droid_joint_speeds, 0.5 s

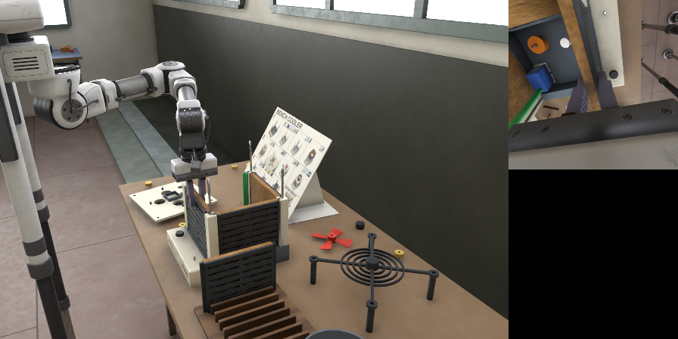R joints -27 94 95 131 90 84 -14, 526 -225 180, 0 0 -100, -100 0 0, 17. Torso joints 689. Base. Camera 231 -1260 725, 38 84 -40, 91 -42 -2

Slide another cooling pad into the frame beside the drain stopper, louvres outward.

[0.01, -0.01, 0.02, -0.01, 0.01, 0.00, 0.00, 0.75, 0.000, 0.000, 0.000, 0.000]
